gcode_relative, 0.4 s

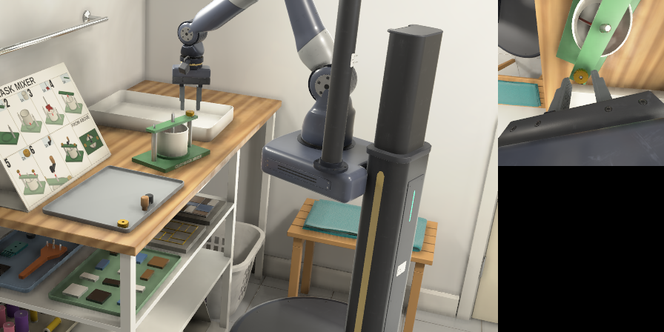R 469 135 148, 0 -1 -100, 68 73 0, 36. Base. Camera -926 1540 769, 59 -72 -38, -76 -65 7

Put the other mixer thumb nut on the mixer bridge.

G91 G1 X13.8 Y14.4 Z17.5 A-7.9 B-2.5 C20.8 S31.6
